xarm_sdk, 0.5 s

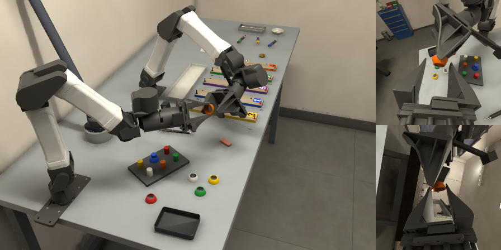R 413 -12 207, 85 53 3, -25 35 90, 34. L 422 -1 201, -14 -95 -28, -90 24 -37, 54. Camera 698 -885 809, -30 76 -58, 94 35 -3
right.set_servo_cartesian([412.9, -12.2, 206.8, 88.0, 25.6, 121.2])
right.set_gripper_position(383)
left.set_servo_cartesian([422.0, -1.5, 200.7, -126.8, -62.5, -155.0])
left.set_gripper_position(612)

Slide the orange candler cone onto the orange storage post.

right.set_servo_cartesian([413.1, -12.2, 206.8, 88.0, 25.6, 121.2])
right.set_gripper_position(341)
left.set_servo_cartesian([420.0, -1.2, 202.7, -127.3, -62.9, -154.4])
